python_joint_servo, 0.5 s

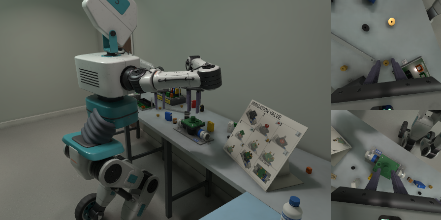R joints 117 74 -110 127 -80 91 -138, 346 -310 147, 0 0 -100, -17 99 0, 39. L joints 98 20 -116 84 -80 67 -66, 505 100 16, 0 0 -100, -81 59 -1, 40. Torso joints 200. Base. Camera -624 -1027 616, 67 64 -36, 68 -73 -2
right.servo_j([2.048, 1.295, -1.916, 2.222, -1.404, 1.585, -2.405])
right.gripper.move(0.039)
left.servo_j([1.703, 0.353, -2.032, 1.458, -1.390, 1.171, -1.159])
left.gripper.move(0.040)
torso.move(0.200)
base.move(0.000, 0.000, 0.000)

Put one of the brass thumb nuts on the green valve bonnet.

left.servo_j([1.703, 0.353, -2.031, 1.459, -1.390, 1.172, -1.159])
left.gripper.move(0.014)
